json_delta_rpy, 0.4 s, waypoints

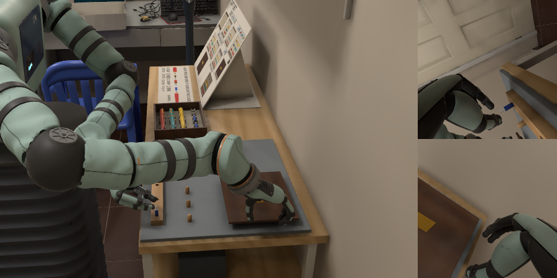R 579 -331 54, 0 17 -99, 99 -14 -2, 49, tips 13 8 105, 20 70 105, 5 71 106. L 344 -259 58, 89 -16 -42, 18 98 0, 4, tips 13 -27 105, 13 -51 105, 6 -36 62. Base. Camera 392 -1082 661, 8 87 -48, 100 -9 0

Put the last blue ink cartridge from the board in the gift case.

{"right": {"position": {"x": 0.1, "y": 0.3, "z": 0.1}, "thumb": {"thumb_x": 0.0, "thumb_y": -0.2, "thumb_z": 0.0}, "index": {"index_x": 0.0, "index_y": 0.2, "index_z": 0.0}, "middle": {"middle_x": 0.0, "middle_y": 0.1, "middle_z": 0.0}}, "left": {"position": {"x": 8.1, "y": -0.9, "z": -19.5}, "rotation": {"roll": 0.1, "pitch": 0.0, "yaw": -0.4}, "thumb": {"thumb_x": 0.0, "thumb_y": -0.1, "thumb_z": 0.0}, "index": {"index_x": 0.0, "index_y": 0.1, "index_z": 0.0}, "middle": {"middle_x": 0.0, "middle_y": 0.0, "middle_z": 0.1}}}
